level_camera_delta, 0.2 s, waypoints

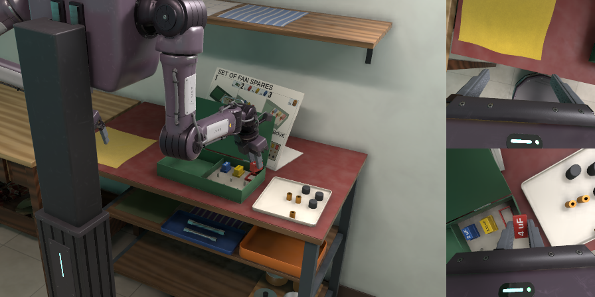R 136 822 1472, 25 94 22, 66 0 -75, 23. L -435 786 1558, 12 93 34, 95 0 -32, 110. Base. Camera 1702, 1 46 89, 100 -3 0

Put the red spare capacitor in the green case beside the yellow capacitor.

R484498510500483500477 L500500500 B500500500
